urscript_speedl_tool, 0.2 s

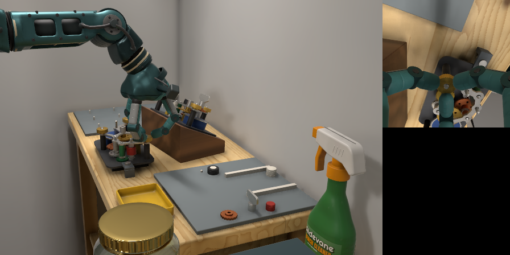R -93 315 848, 0 100 0, -98 0 -20, 19, tips 0 -18 136, 16 9 137, -16 9 137. Base. Camera 379, 0 32 95, 100 -1 0

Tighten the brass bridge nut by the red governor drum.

speedl(in_tool([0.000, 0.000, 0.000, 0.00, 0.00, 0.00]), a=5)
rq_move(248)
set_thumb([0.000, 0.000, 0.000])
set_index([0.000, 0.000, 0.000])
set_middle([0.000, 0.000, 0.000])
set_base([0.000, 0.000, 0.00])
